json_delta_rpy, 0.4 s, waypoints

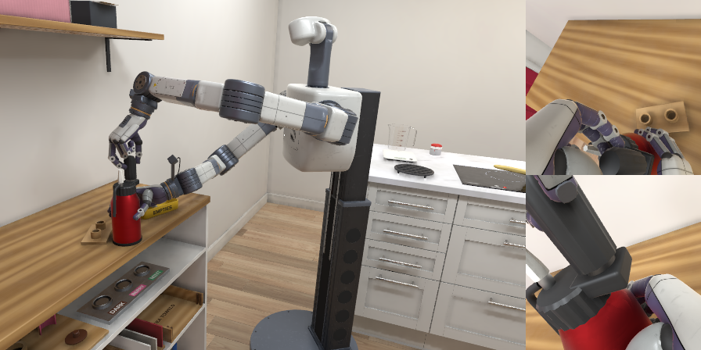R 671 154 88, 51 77 -39, 83 -55 1, 70, tips 15 5 124, 21 89 125, 4 91 125, -13 92 122, -28 89 109. L 652 116 231, -19 -7 -98, -91 -37 21, 27, tips 16 -26 124, 24 -69 125, 6 -68 124, -10 -40 60, -21 -39 54. Base. Camera 567 1256 546, -25 -92 -29, -97 25 6

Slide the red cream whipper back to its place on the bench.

{"right": {"position": {"x": 0.0, "y": -0.2, "z": 0.0}, "rotation": {"roll": 0.3, "pitch": 0.1, "yaw": 0.0}, "grip": 0.57, "thumb": {"thumb_x": 1.1, "thumb_y": 43.9, "thumb_z": -9.0}, "index": {"index_x": -0.8, "index_y": -21.2, "index_z": -1.0}, "middle": {"middle_x": 0.5, "middle_y": -14.1, "middle_z": -2.0}, "ring": {"ring_x": 1.3, "ring_y": -8.0, "ring_z": 0.3}, "little": {"little_x": -0.5, "little_y": 0.4, "little_z": -0.2}}, "left": {"position": {"x": 0.4, "y": -0.5, "z": 0.0}, "rotation": {"roll": -0.3, "pitch": -0.2, "yaw": -54.9}, "grip": 0.12, "thumb": {"thumb_x": 0.0, "thumb_y": -23.1, "thumb_z": -7.0}, "index": {"index_x": -1.4, "index_y": 13.0, "index_z": -3.0}, "middle": {"middle_x": -0.1, "middle_y": 10.0, "middle_z": -3.0}, "ring": {"ring_x": -0.9, "ring_y": -1.2, "ring_z": -3.3}, "little": {"little_x": 0.0, "little_y": -1.0, "little_z": -2.0}}, "base": {"forward": 0.2, "left": 0.0, "turn_left": 0.0}}
